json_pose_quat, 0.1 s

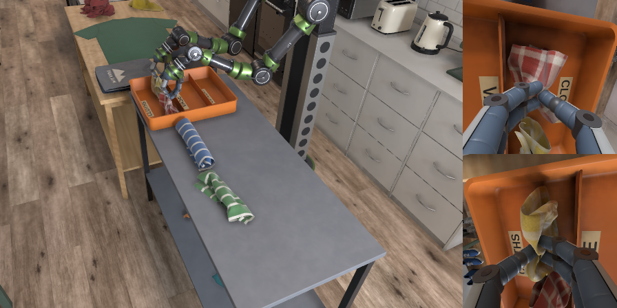R 720 -99 116, 25 0 -97, -97 0 -25, 0, tips 0 -10 145, 12 6 147, -12 6 148. L 721 73 112, 24 0 -97, 97 0 24, 0, tips 0 6 145, 12 -5 147, -12 -5 147. Base. Camera 1170 1555 1083, -36 -66 -65, -90 43 5
{"right": {"position": [0.720, -0.099, 0.116], "rotation": [0.088, -0.701, 0.702, -0.087], "gripper": 0.000, "thumb": [0.000, -0.010, 0.145], "index": [0.012, 0.006, 0.147], "middle": [-0.012, 0.006, 0.148]}, "left": {"position": [0.721, 0.073, 0.112], "rotation": [0.085, 0.704, 0.700, 0.084], "gripper": 0.000, "thumb": [0.000, 0.006, 0.145], "index": [0.012, -0.005, 0.147], "middle": [-0.012, -0.005, 0.147]}, "base": [0.000, 0.000, 0.000]}

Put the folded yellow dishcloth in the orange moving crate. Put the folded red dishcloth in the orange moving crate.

{"right": {"position": [0.734, -0.100, 0.106], "rotation": [0.094, -0.700, 0.702, -0.092], "thumb": [0.000, 0.011, 0.134], "index": [0.012, -0.012, 0.138], "middle": [-0.012, -0.014, 0.137]}, "left": {"position": [0.736, 0.073, 0.103], "rotation": [0.090, 0.703, 0.700, 0.089], "thumb": [0.000, -0.016, 0.133], "index": [0.012, 0.013, 0.138], "middle": [-0.012, 0.012, 0.138]}}
